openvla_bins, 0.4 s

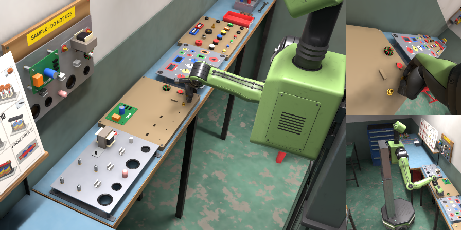R 61 -67 1694, -8 77 63, -7 -64 77, 3, tips 18 32 106, 18 58 108, 6 43 74, -10 40 66. Base. Camera 1011, 8 -77 -63

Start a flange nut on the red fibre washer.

128 128 128 128 128 128 0 128 129 128 128 127 127 128 128 127 128 128 126 128 128 128
